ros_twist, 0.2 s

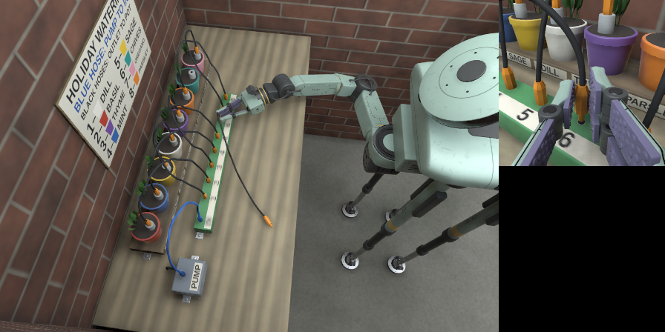R 797 -99 87, 83 52 -19, 53 -85 1, 14. Base. Camera 601 621 1131, 6 -45 -89, -99 -13 0

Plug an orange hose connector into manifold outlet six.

twist: {linear: {x: 0.001, y: 0.000, z: -0.029}, angular: {x: 0.00, y: 0.00, z: 0.00}}
gripper: {position: 0.000}
cmd_vel: {linear: {x: 0.000, y: 0.000}, angular: {z: 0.00}}
